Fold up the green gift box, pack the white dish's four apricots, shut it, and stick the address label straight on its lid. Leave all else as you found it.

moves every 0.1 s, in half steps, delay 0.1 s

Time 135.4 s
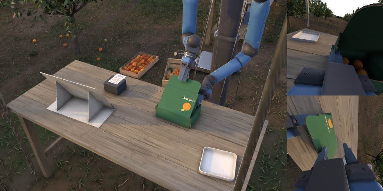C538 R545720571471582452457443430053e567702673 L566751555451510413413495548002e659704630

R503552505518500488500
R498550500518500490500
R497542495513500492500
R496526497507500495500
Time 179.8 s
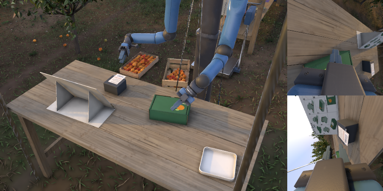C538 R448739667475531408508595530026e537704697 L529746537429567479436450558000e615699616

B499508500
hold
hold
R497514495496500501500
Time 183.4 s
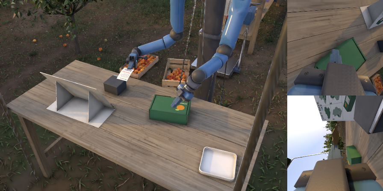C538 R468736629483500401500600500000e552704697 L529744543445583491456481588000e611696611

R576502420494488503500 L494496513488526482500
R576512420498490502500 L494496515490526482500
R576518420500492502500 L494494513490524484500
R576524422502492502500 L494496513488524484500
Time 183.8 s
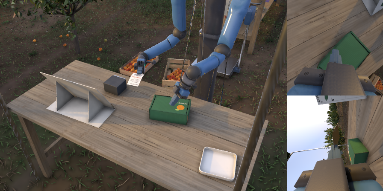C538 R485737611491497400499600497000e554703702 L528743546455589493472493596000e608695610

R577528424502492500500 L494496513488524482500
R579528426504494501500 L494494513488526482500
R581528428506496499500 L494494513488526482500
R582526431508496499500 L494496513488524482500
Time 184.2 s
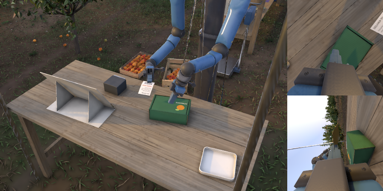C538 R499741596495498400498600498000e552703704 L527742549464593493489503599000e604693609

R584522431508494499500 L494494511488524482500
R582518435508494499500 L494494513488524484500
R577516442508496499500 L494494511488524484500
R560512458506498499500 L495494509490522484500
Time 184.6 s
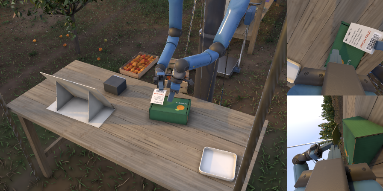C538 R517746581498504400499600504000e546704704 L525741552475596490509513599000e600692610

R542508474504498499500 L495496507491518489500
R522504487 L497498506495510493500
hold
hold
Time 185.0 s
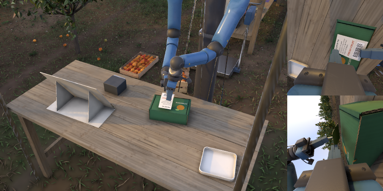C538 R527747575499507400500600507000e544704701 L524740553482597486523517596000e597691610

hold
hold
R500500498
R502498498
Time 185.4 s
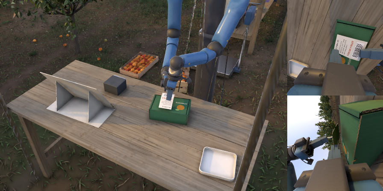C538 R527748575500507400500600507000e544704701 L524740553482598487523517596000e597691610

hold
hold
hold
R501512504 L498510502
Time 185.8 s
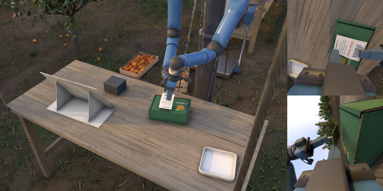C538 R527747574500507400500600507000e544704701 L524740553482598487523517596000e597691610

R505522507504500499500 L495520503
R507524507515498496500 L491532505
R507524507525498493500 L489538505500502500500
R501516506523500493500 L492530503
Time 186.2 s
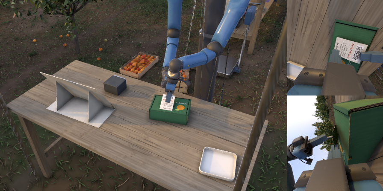C538 R529752576501515401502599515000e544704701 L523746554483598487523517596000e597691611

R499506504519502497500 L494518503
R499504504517502496500 L496514501
L498516500
L500522500
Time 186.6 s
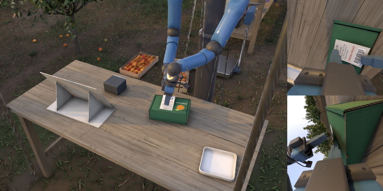C538 R528754577501528404506596528000e544704704 L522751555482598487524517596000e596690610

L500526500
L500528500
R500500500 L500528500
L502524502
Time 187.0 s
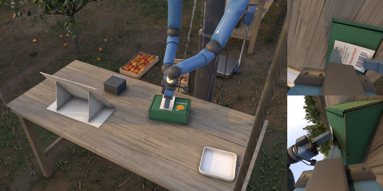C538 R528754577501528404506596528000e544704704 L521757555482598487524517596000e595690610

L502514502
hold
hold
R500502500502500500513
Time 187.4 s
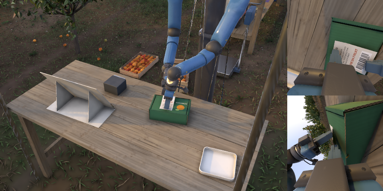C538 R528754577501528404506596528000e544704703 L521758555482597486524518596000e595689610

hold
R500500500
hold
hold
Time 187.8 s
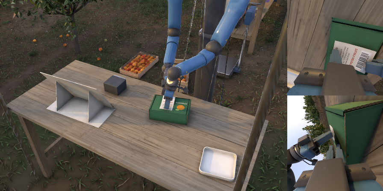C538 R529754577500529404506596529013e544704704 L521758555482597486524518596000e595689610

hold
hold
hold
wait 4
R499498510
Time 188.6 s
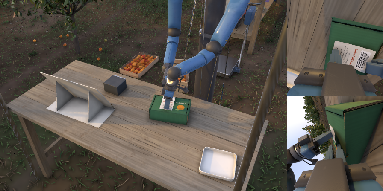C538 R529754577500529404506596529013e544704704 L521758555482597486524518596000e595689610

R499494522
R498490532
R499488536500498500500 L502510502
R500488532500496498500 L502498502
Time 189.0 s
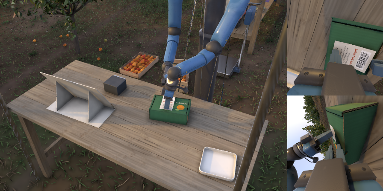C538 R528752581500529404505596529013e546703708 L521758555482597486524518596000e595689610

R501488522502492498500 L503486506
R507492519508484499500 L507482525
R511498520514476498500 L512488542
R511502522516474498500 L512502542
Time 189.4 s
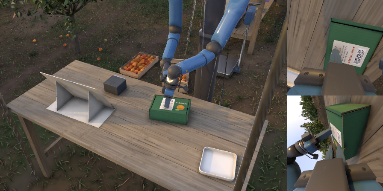C538 R529750587508532405504595532013e548702713 L522756557482598487524517596000e597691612

R511504520516474498500 L510514530
R508504515514476498500 L504520515
R505504511512480498500 L501522504
R503502505 L498514500
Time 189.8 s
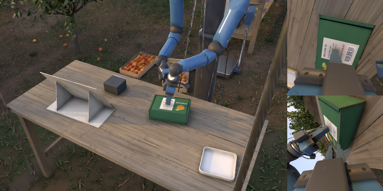C538 R531751592528543414497590544013e550703710 L524758564482598487524517596000e600694616

L500510500
R500502500 L500498500
L501486506
L505482525
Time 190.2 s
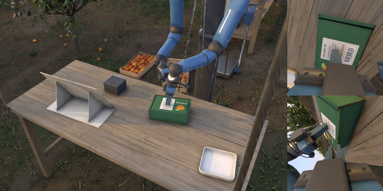C538 R532751592530545416496589546013e550703710 L524758564482598487524517596000e600694616

L512486542
L515502540
L508514529
L504520515
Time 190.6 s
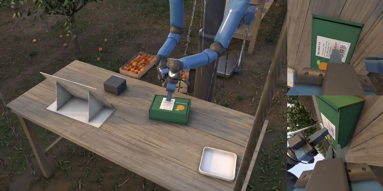C538 R532751592530545416497589546013e550703710 L526756571482598487524517596000e605697621

L501522504
L500516500
hold
hold
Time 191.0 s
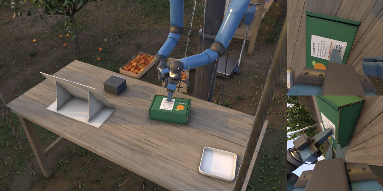C538 R532751593530545416496589546013e550703710 L527758573482597486524518596000e605697622

L498512500
hold
hold
R498498500500498500527 L498496500
R498498502 L502478498502500500540
